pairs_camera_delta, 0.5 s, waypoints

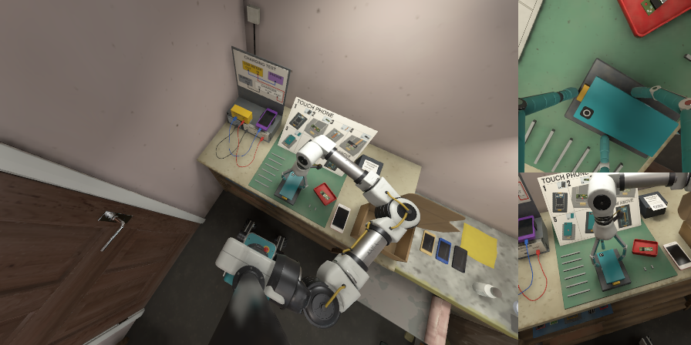R 196 35 954, 0 36 93, -49 81 -31, 92, tips 0 -52 199, 45 26 199, -46 26 199. Camera 1756, 0 -36 -93

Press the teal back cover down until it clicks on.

position x=+0 y=-4 z=-11 rotation rx=-0.2 ry=+0.4 rz=+0.4 grip=-1 thumb thumb_x=+0 thumb_y=+0 thumb_z=+0 index index_x=+0 index_y=+0 index_z=+0 middle middle_x=+0 middle_y=-1 middle_z=+0
